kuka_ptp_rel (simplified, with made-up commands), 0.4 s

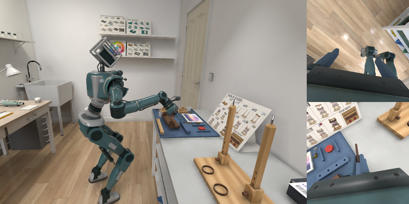R joints 116 119 -110 118 -137 72 57, 319 -645 127, 43 -58 -70, -80 -60 0, 13. L joints 98 82 -88 128 97 -97 46, 329 333 134, 0 0 -100, 0 -100 0, 110. Torso joints 320. Base. Camera -399 -1271 514, 58 77 -28, 80 -60 3

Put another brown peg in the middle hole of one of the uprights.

R: PTP_REL {A1 0.00, A2 0.13, A3 0.16, A4 0.24, A5 -0.02, A6 0.16, A7 -0.02}
R: GRIP(0.0)
L: PTP_REL {A1 0.00, A2 0.24, A3 0.01, A4 0.09, A5 0.00, A6 0.05, A7 -0.15}
SET_base({forward 38.4, left -43.3, turn_left -5.17})
